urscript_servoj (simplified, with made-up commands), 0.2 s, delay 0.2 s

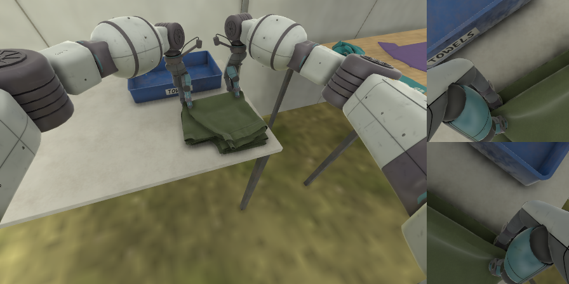R joints 105 36 -71 61 78 -102 22, 808 -310 66, -74 -2 -67, 67 2 -74, 4, tips 22 48 152, 30 72 154, 6 72 153. L joints 117 5 -97 51 100 -90 47, 803 -93 64, -74 -2 -67, -67 -2 75, 3, tips 24 -48 152, 30 -71 154, 5 -71 153. Torso joints 393. Base. Head -17 52. Camera 222 -22 536, 59 -18 -78, -29 -96 0
right: servoj([1.8257, 0.6317, -1.2368, 1.0687, 1.3666, -1.7845, 0.3776])
right: rq_move(247)
right: set_thumb([0.022, 0.048, 0.152])
right: set_index([0.030, 0.072, 0.154])
right: set_middle([0.006, 0.072, 0.153])
left: servoj([2.0368, 0.0888, -1.6904, 0.8822, 1.7444, -1.5642, 0.8127])
left: rq_move(249)
left: set_thumb([0.024, -0.048, 0.152])
left: set_index([0.030, -0.071, 0.154])
left: set_middle([0.005, -0.071, 0.153])
set_torso([0.393])
set_base([0.000, 0.000, 0.0000])
set_head([-0.2988, 0.9009])

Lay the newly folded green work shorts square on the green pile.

right: servoj([1.8191, 0.6514, -1.2280, 1.1112, 1.3542, -1.7575, 0.4017])
right: rq_move(255)
right: set_thumb([0.022, 0.054, 0.150])
right: set_index([0.029, 0.066, 0.152])
right: set_middle([0.006, 0.070, 0.153])
left: servoj([2.0467, 0.1114, -1.6950, 0.9372, 1.7167, -1.5309, 0.8451])
left: rq_move(255)
left: set_thumb([0.022, -0.054, 0.151])
left: set_index([0.029, -0.066, 0.152])
left: set_middle([0.006, -0.070, 0.153])
set_base([0.000, 0.000, 0.0002])
